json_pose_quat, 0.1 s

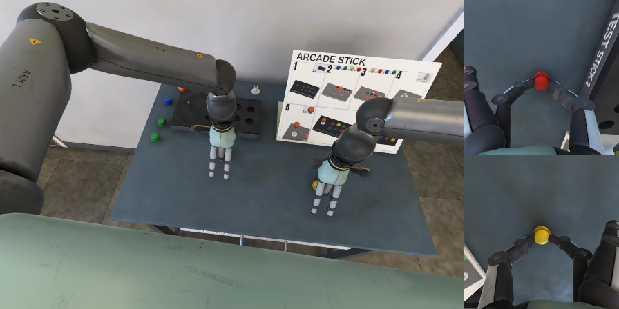R 427 -226 828, 0 1 -100, -100 1 0, 20, tips 0 -20 144, 23 99 132, 0 18 145, -23 99 132. L 500 90 830, 0 0 -100, 100 -1 0, 20, tips 0 19 145, 23 -100 131, 0 -19 146, -23 -100 131. Base. Head 8 60. Camera 121 8 1479, 49 7 -87, 14 -99 0
{"right": {"position": [0.427, -0.226, 0.828], "rotation": [0.005, -0.705, 0.709, 0.002], "gripper": 0.020, "thumb": [0.000, -0.020, 0.144], "index": [0.023, 0.099, 0.132], "middle": [0.000, 0.018, 0.145], "ring": [-0.023, 0.099, 0.132]}, "left": {"position": [0.500, 0.090, 0.830], "rotation": [0.002, -0.710, -0.704, 0.000], "gripper": 0.020, "thumb": [0.000, 0.019, 0.145], "index": [0.023, -0.100, 0.131], "middle": [0.000, -0.019, 0.146], "ring": [-0.023, -0.100, 0.131]}, "base": [0.000, 0.000, 0.000], "head": [0.139, 1.045]}

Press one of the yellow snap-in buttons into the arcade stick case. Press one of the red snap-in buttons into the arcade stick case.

{"right": {"position": [0.427, -0.227, 0.832], "gripper": 0.005, "thumb": [0.000, -0.015, 0.143], "index": [0.023, 0.096, 0.134], "middle": [0.000, 0.012, 0.144], "ring": [-0.023, 0.094, 0.136]}, "left": {"position": [0.500, 0.090, 0.833], "gripper": 0.005, "thumb": [0.000, 0.011, 0.143], "index": [0.023, -0.094, 0.136], "middle": [0.000, -0.009, 0.143], "ring": [-0.023, -0.094, 0.136]}, "head": [0.137, 1.042]}
